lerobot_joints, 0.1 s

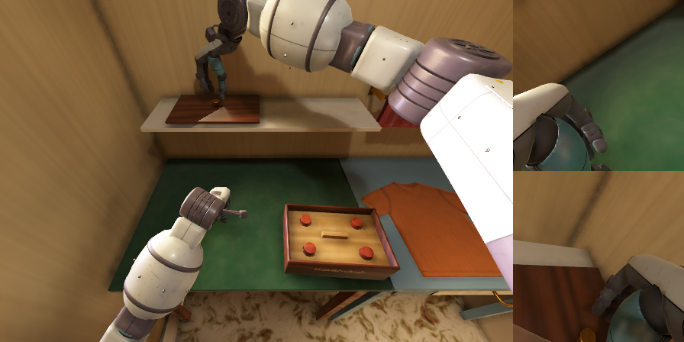R joints 114 16 -82 74 84 -62 9, 848 142 396, 1 1 -100, 65 76 1, 47, tips 21 24 153, 30 91 155, 6 92 155. L joints 27 18 -24 126 0 -90 32, 580 117 50, 1 1 -100, -100 -5 -1, 17, tips 21 -39 153, 30 -76 154, 6 -77 154. Torso joints 494. Base. Head 0 46. Camera 188 0 681, 70 0 -72, 0 -100 0
{"right_j1.pos": 113.7, "right_j2.pos": 16.2, "right_j3.pos": -81.9, "right_j4.pos": 73.5, "right_j5.pos": 84.2, "right_j6.pos": -61.8, "right_j7.pos": 9.0, "right_grip.pos": 39, "right_thumb_x.pos": 20.9, "right_thumb_y.pos": 24.0, "right_thumb_z.pos": 153.5, "right_index_x.pos": 30.0, "right_index_y.pos": 91.1, "right_index_z.pos": 155.1, "right_middle_x.pos": 6.1, "right_middle_y.pos": 91.6, "right_middle_z.pos": 154.8, "left_j1.pos": 26.9, "left_j2.pos": 18.4, "left_j3.pos": -23.8, "left_j4.pos": 125.9, "left_j5.pos": 0.0, "left_j6.pos": -90.5, "left_j7.pos": 31.8, "left_grip.pos": 14, "left_thumb_x.pos": 21.3, "left_thumb_y.pos": -39.3, "left_thumb_z.pos": 153.2, "left_index_x.pos": 29.9, "left_index_y.pos": -76.4, "left_index_z.pos": 154.3, "left_middle_x.pos": 5.8, "left_middle_y.pos": -76.7, "left_middle_z.pos": 154.4, "t1.pos": 493.6, "forward.pos": 0.0, "left.pos": 0.0, "turn_left.pos": 0.0, "pan.pos": -0.1, "tilt.pos": 45.7}

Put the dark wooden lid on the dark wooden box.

{"right_j1.pos": 113.5, "right_j2.pos": 16.3, "right_j3.pos": -81.9, "right_j4.pos": 73.7, "right_j5.pos": 84.1, "right_j6.pos": -61.6, "right_j7.pos": 9.1, "right_grip.pos": 39, "right_thumb_x.pos": 21.1, "right_thumb_y.pos": 24.4, "right_thumb_z.pos": 153.4, "right_index_x.pos": 30.0, "right_index_y.pos": 91.2, "right_index_z.pos": 155.1, "right_middle_x.pos": 6.1, "right_middle_y.pos": 91.6, "right_middle_z.pos": 154.8, "left_j1.pos": 26.9, "left_j2.pos": 18.3, "left_j3.pos": -23.9, "left_j4.pos": 125.9, "left_j5.pos": -0.1, "left_j6.pos": -90.5, "left_j7.pos": 31.8, "left_grip.pos": 14, "left_thumb_x.pos": 21.3, "left_thumb_y.pos": -39.3, "left_thumb_z.pos": 153.3, "left_index_x.pos": 29.9, "left_index_y.pos": -76.2, "left_index_z.pos": 154.6, "left_middle_x.pos": 5.8, "left_middle_y.pos": -76.6, "left_middle_z.pos": 154.7, "t1.pos": 493.5, "forward.pos": 0.0, "left.pos": 0.1, "turn_left.pos": 0.0, "pan.pos": -0.1, "tilt.pos": 45.7}
